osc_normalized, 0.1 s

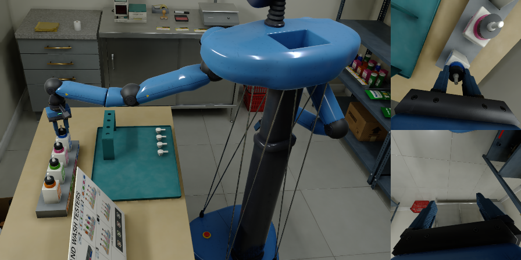R 211 -215 18, 52 0 -85, 0 100 0, 94. L 356 804 143, 0 0 -100, -5 100 0, 33. Base. Camera -1100 924 1160, 71 -39 -58, -43 -90 7

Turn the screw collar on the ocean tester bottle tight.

[0.000, 0.000, 0.000, 0.000, 0.000, 0.000, -1.00, 0.000, 0.000, 0.000, -0.003, 0.002, -0.288, 1.00, 0.000, 0.000, 0.000]
